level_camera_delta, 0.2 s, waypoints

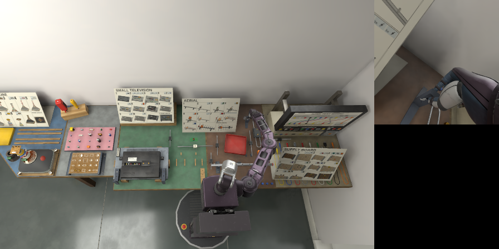R 503 1616 849, 0 100 0, 13 0 99, 4, tips 13 27 105, 13 50 106, 5 36 63, -8 34 56, -18 33 50. Base. Camera 2472, 1 90 43, 100 -1 0

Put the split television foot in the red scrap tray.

R500499500500500500497t503526488i505473486m500500497r500500497l500500499 B500500500
